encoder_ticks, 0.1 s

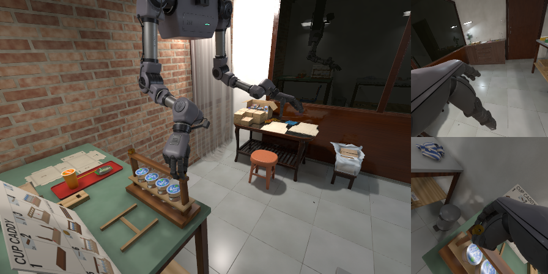R joints -8 9 85 -28 -62 77, 389 -418 1007, 2 1 -100, 45 -89 1, 21, tips 15 29 124, 22 64 125, 5 67 125, -12 43 56, -28 40 51. L joints -14 10 88 -22 -22 69, 458 353 1050, 45 -22 -87, -75 -62 -23, 96, tips 15 12 123, 26 -105 124, 5 -106 125, -16 -106 122, -40 -102 103. Torso joints 783. Base. Camera 825 -750 1380, -64 66 -40, 73 69 -3
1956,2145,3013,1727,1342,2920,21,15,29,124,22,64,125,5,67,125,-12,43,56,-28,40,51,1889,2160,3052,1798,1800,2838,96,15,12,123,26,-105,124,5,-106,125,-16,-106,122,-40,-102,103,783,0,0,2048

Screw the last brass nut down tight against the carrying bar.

2046,2110,2925,1676,1160,3167,7,17,48,118,21,55,122,5,57,121,-12,42,56,-28,40,51,1889,2160,3052,1800,1800,2836,96,15,12,123,26,-105,124,5,-106,125,-16,-106,122,-40,-102,103,783,0,0,2048
